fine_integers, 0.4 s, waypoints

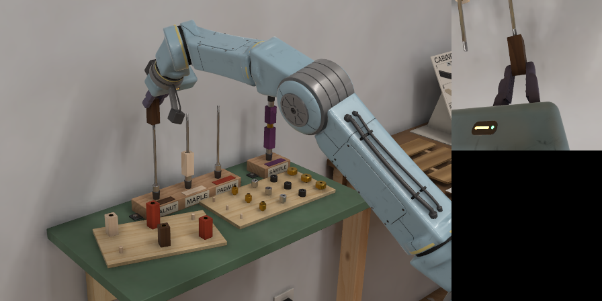R 815 87 1144, 66 0 -75, 0 100 -1, 20. Base. Camera -317 831 1598, 70 -60 -39, -64 -77 1
81510,8680,114407,-78,24237,-67,1994,0,0,0

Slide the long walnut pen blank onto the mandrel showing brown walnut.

81502,8656,104863,-71,24240,-58,1113,1,-8,0
